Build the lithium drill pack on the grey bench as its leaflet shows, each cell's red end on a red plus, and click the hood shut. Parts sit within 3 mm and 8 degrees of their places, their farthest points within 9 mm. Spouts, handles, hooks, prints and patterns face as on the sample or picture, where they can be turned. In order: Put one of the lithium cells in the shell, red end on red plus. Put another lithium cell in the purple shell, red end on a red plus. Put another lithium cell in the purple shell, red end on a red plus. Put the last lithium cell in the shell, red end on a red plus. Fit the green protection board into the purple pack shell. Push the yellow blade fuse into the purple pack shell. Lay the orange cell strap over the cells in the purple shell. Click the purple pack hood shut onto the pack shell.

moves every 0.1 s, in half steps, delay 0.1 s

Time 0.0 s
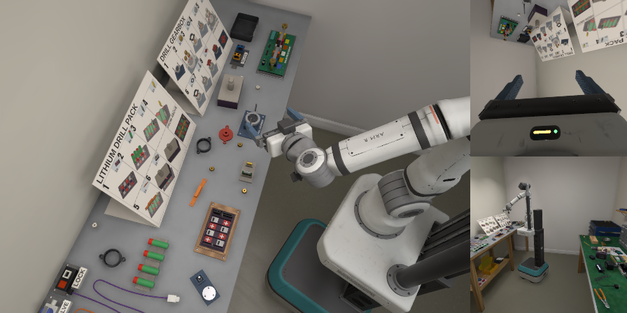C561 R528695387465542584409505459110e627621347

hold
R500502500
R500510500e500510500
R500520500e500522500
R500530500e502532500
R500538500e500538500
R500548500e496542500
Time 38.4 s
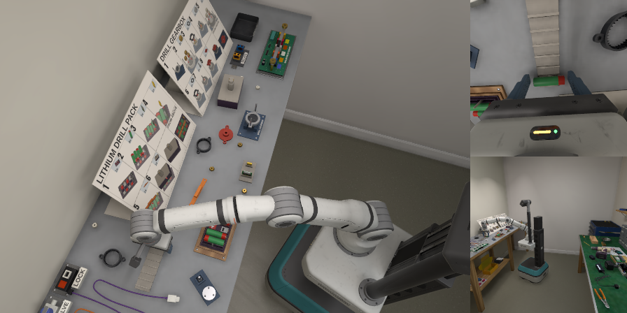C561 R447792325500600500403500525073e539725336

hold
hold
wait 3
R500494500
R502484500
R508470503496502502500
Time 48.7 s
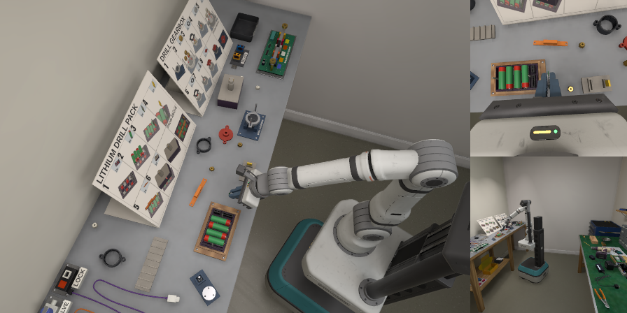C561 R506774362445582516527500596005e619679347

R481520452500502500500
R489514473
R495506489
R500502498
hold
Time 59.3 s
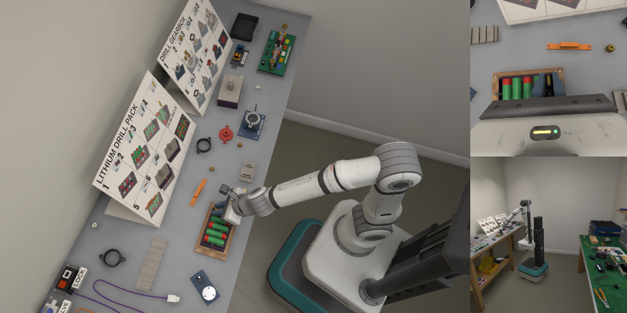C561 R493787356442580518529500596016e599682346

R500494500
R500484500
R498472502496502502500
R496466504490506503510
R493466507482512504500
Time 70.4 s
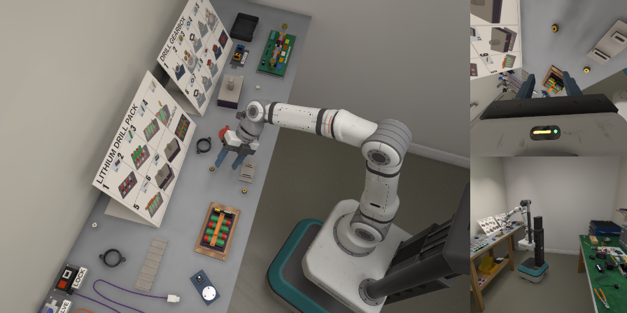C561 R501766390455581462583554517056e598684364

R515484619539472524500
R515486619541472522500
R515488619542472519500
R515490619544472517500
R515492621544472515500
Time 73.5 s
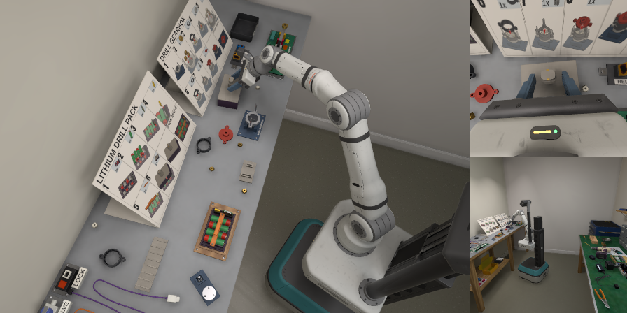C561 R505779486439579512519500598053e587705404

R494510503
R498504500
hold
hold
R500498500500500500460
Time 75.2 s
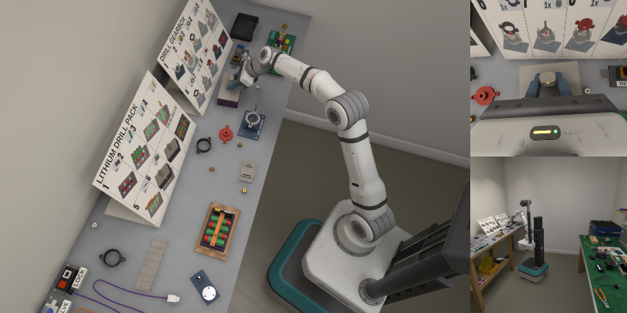C561 R503778485439579512520500598031e586706404

R496444424500502500500
R494448406
R492456394500502500500
R494464388
R493468384500502500500
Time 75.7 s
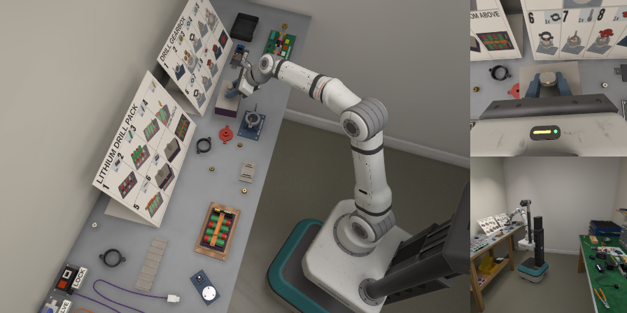C561 R502765462440579514521500598031e591693387

R493474384
R493478382498502500500
R493480382498502500500
R493484382500502500500
R493488382500502500500
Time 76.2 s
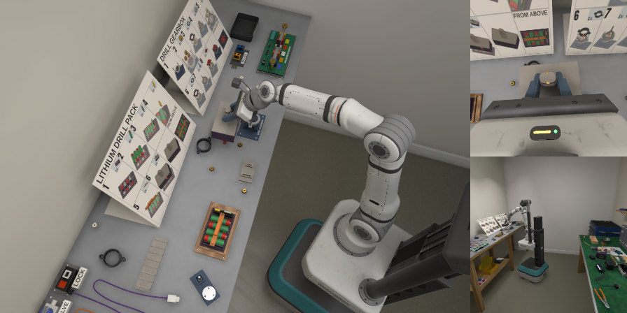C561 R500759431440579515523500597031e600684367

R493490382
R493492382498502500500
R493494382
R491496382500502500500
R491498382500502500500
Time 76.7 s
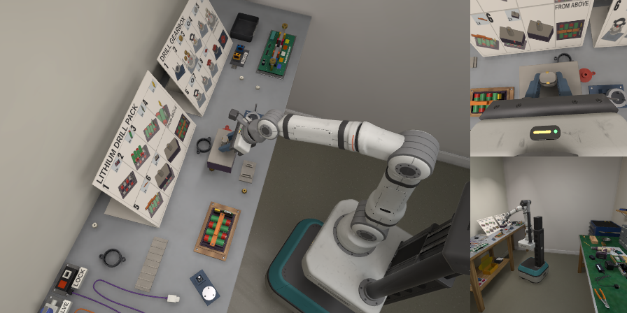C561 R498758400440579516526500597031e610680353

R493502382
R493506382498502500500
R493508382
R493512382498502500500
R493514386
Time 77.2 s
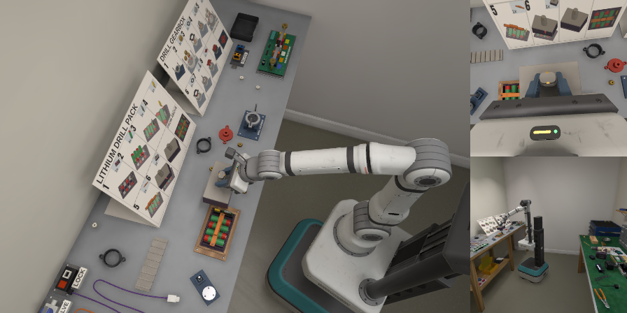C561 R496759369441579517527500596031e616679348

R492516392500502500500
R494518406500502500500
R494518424498502500500
R497514450
R499508470
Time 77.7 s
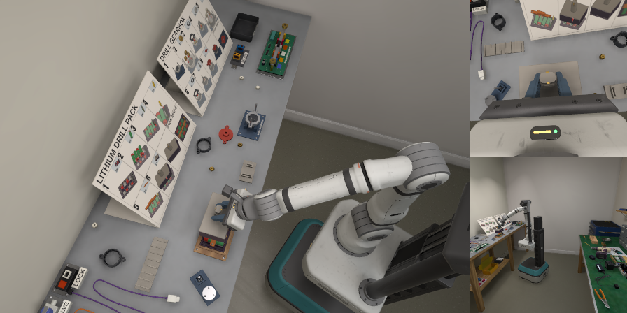C561 R494764344441579518529500596031e613679345

hold
hold
R500498500
hold
hold
hold
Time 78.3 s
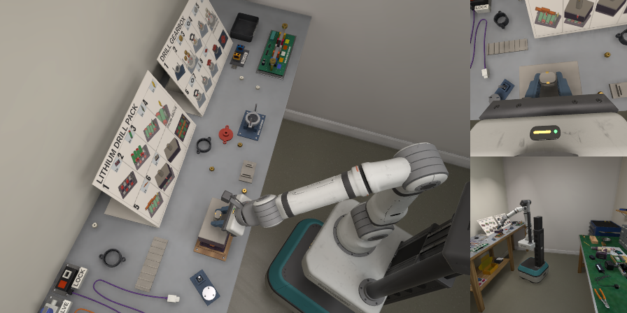C561 R494765341441579518529500596031e612680345

R502510502
R502522502502502500500
R502530502
R502534500
R502536500
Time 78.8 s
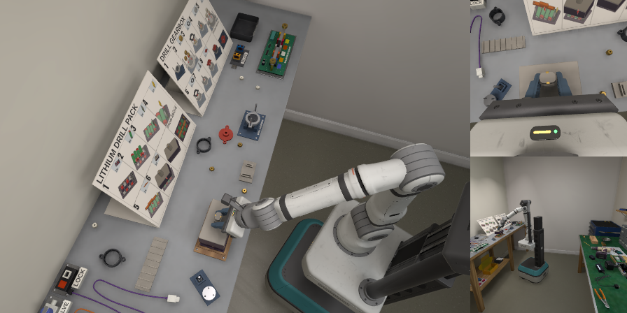C561 R494770342441579519530500595031e610680344

R500534500
R500526500
R502518500
R502516500
R500518500
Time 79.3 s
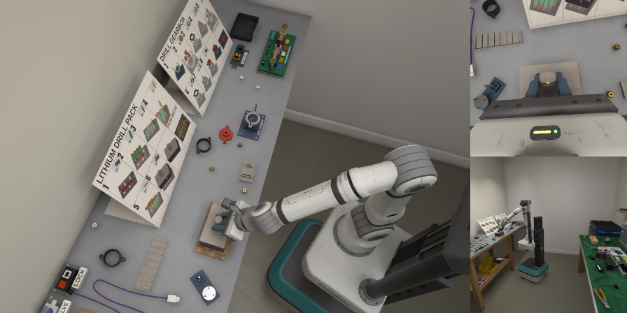C561 R494777342441579519530500595031e606680344

R500518500
R500522500
R498526500
R498528500
R498530500
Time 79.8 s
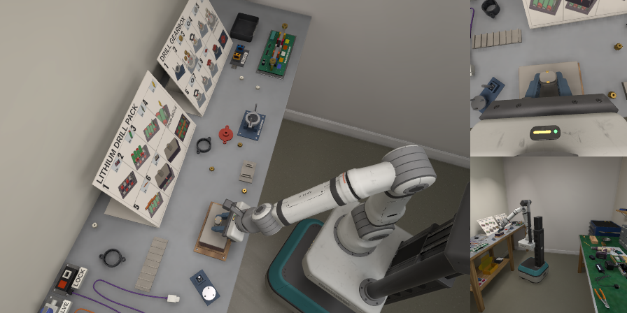C561 R494779342439577519530500595031e604681343

R498530500497500494500
hold
hold
R500516500
R500506500499500494524
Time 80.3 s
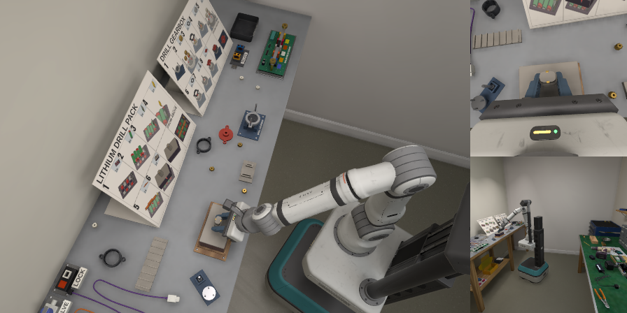C561 R494779342439577519530500595031e604681343

R502504500
R500500500
hold
hold
hold
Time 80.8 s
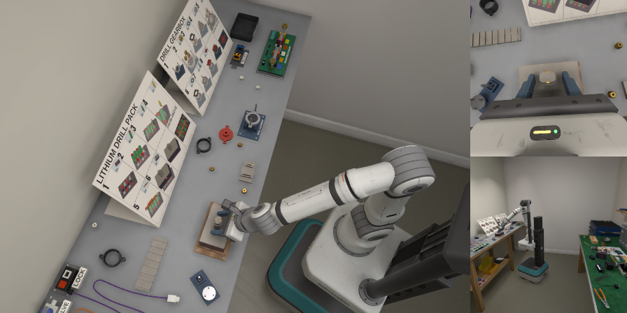C561 R494779342441579519530499595055e604681343

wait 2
R504494498
R508486497
R516470496
R521456494
R527436491
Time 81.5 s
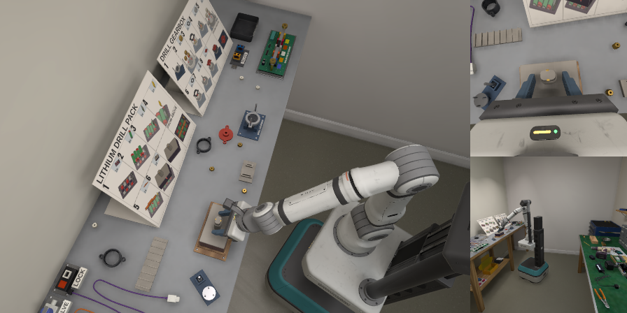C561 R496776341441579519530499595055e608680344

R531426491
R531422491
R529428491
R521446494
R512466497
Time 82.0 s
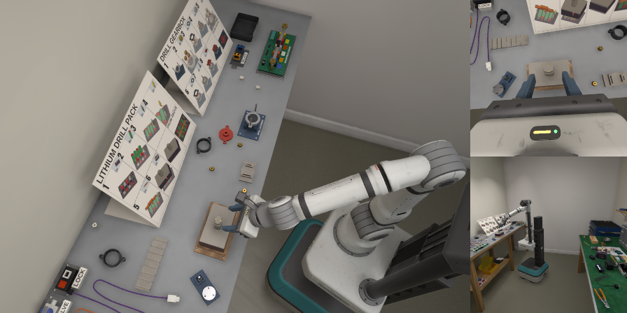C561 R504757339441579519530499595055e623679347

R504486498
hold
hold
hold
hold
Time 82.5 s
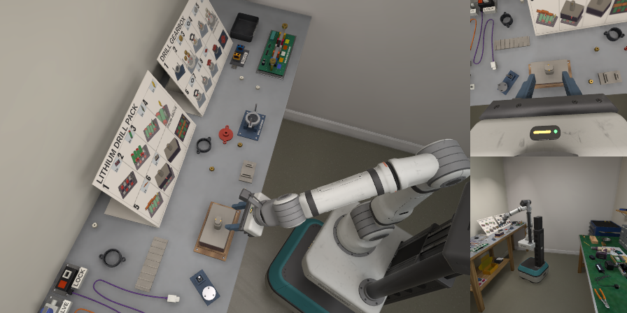C561 R505753338441579519530499595055e626679347

hold
hold
hold
hold
hold
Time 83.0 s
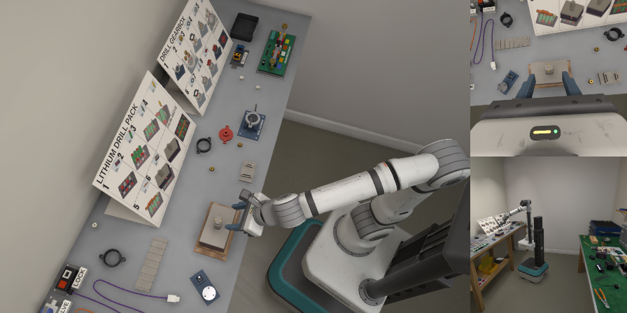C561 R505753338441579519530499595055e626679347

done
